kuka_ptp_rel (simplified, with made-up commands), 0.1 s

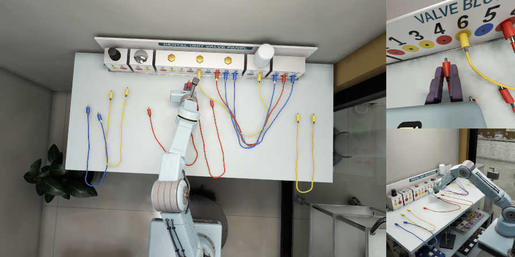R joints -21 47 -23 89 117 10 74, 777 64 58, 77 0 -64, -1 -100 -1, 13. Torso joints 539. Base. Camera 494 35 1264, 9 1 -100, 5 -100 0

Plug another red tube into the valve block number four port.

PTP_REL {A1 2.82, A2 0.38, A3 4.32, A4 -1.88, A5 -2.58, A6 -2.68, A7 1.46}
GRIP(0.0)
